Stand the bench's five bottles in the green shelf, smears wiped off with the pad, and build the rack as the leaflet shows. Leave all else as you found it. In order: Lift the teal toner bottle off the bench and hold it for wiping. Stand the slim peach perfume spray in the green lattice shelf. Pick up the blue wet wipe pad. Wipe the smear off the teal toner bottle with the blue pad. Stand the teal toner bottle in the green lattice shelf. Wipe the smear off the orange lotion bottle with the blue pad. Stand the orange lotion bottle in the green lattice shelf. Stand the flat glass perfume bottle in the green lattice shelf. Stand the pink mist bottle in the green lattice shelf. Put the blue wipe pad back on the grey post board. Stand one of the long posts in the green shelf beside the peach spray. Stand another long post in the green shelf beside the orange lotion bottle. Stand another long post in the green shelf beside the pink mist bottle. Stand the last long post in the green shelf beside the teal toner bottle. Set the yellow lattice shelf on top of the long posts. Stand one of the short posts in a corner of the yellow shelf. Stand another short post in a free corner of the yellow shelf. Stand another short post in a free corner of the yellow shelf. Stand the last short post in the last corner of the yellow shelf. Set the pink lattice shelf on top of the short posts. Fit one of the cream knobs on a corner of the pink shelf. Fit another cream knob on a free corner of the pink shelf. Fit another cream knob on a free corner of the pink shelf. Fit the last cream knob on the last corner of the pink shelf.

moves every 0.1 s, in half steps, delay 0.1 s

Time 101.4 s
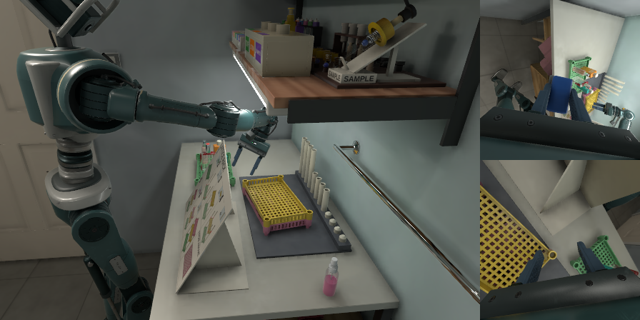C526 R503640504460589481410465526065e488572453 L390608593557582491581442488035e289577572

R541522394498484492500
R539516392498482488500
R541512392496482486500
R541506392496480486500
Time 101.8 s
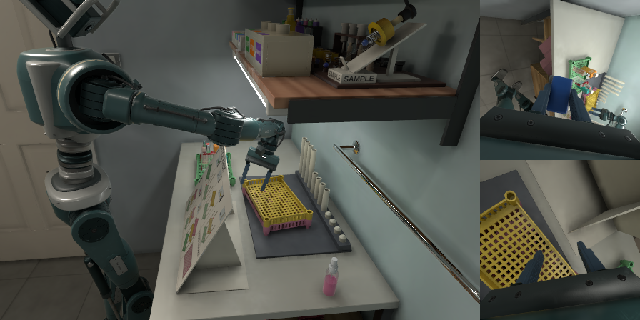C526 R511644481469592475405472515065e491572436 L390608594557582491581442488035e290577572

R541502392496480484500e498474422
R543496392494478482500e492472422
R545492394492478480500
R547492394492478482500
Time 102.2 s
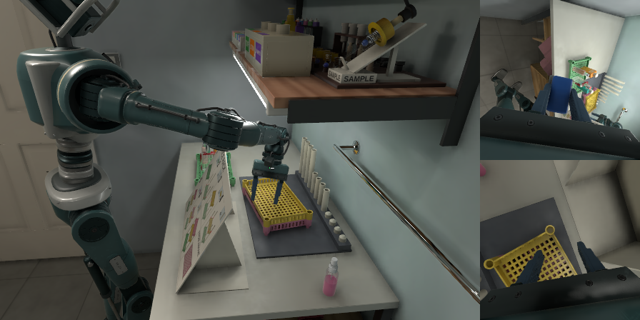C526 R522644456488594467401487499065e489566415 L390608593557582491581442488035e289577572

R551494396492478482500
R557500398490478484500
R560506402488480486500
R564508404488484488500
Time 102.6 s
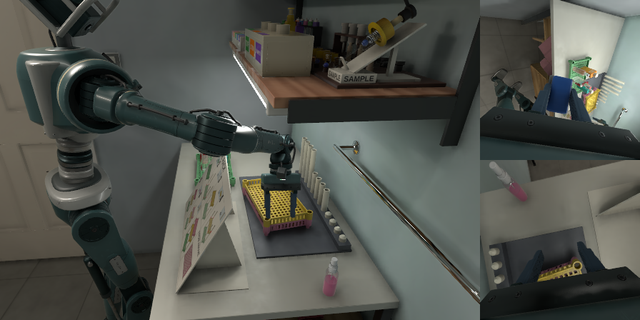C526 R534644434505592461401498483065e486564403 L390608593557582491581442488035e289577572

R568504404490486492500e492494482
R568496408490488494500e498494492
R566488410492490496500e500498496
R556484420492492498500e498498498
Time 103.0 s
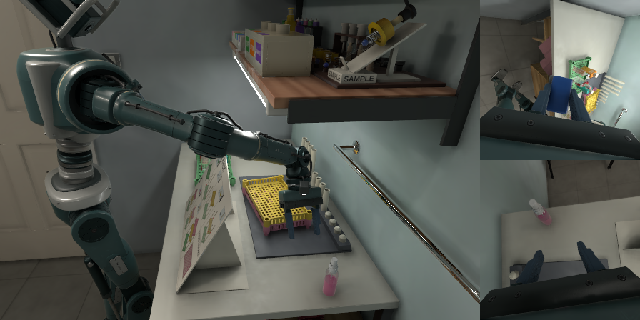C526 R547644417512589456403501475065e485564401 L390608594557582491581442488035e289577572

R546482432494496500500e500496504
R532486452496498500500
R522490470498498500500
R510496486
